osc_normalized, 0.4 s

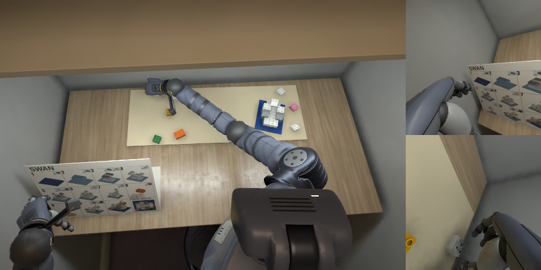R 753 -255 62, 40 -40 -83, 71 70 0, 29, tips 15 16 124, 15 77 125, 6 43 74, -10 40 66, -21 39 60. L 503 313 340, 0 0 -100, -100 0 0, 96, tips 15 12 123, 21 -106 124, 4 -106 125, -13 -107 122, -28 -104 102. Camera 167 85 1098, 24 -29 -93, -74 -68 2

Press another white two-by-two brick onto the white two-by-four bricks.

[-0.014, 0.009, -0.135, 0.000, 0.000, 0.000, 0.55, -0.001, 0.039, 0.000, -0.006, -0.026, 0.000, 0.000, 0.000, 0.000, 0.000, 0.000, 0.000, 0.000, 0.000, 0.000, 0.000, 0.000, 0.000, 0.000, 0.000, 0.000, -1.00, 0.000, 0.000, 0.000, 0.000, 0.000, 0.000, 0.000, 0.000, 0.000, 0.000, 0.000, 0.000, 0.000, 0.000, 0.000]
